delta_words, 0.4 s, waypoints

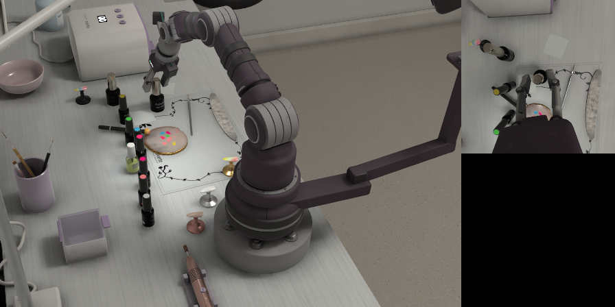R -139 761 1129, -25 89 39, 84 0 55, 30. Camera 831, 2 65 76, 100 -3 0

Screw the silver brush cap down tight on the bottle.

R right 2 up 1 away 1 ccw 43 close 30
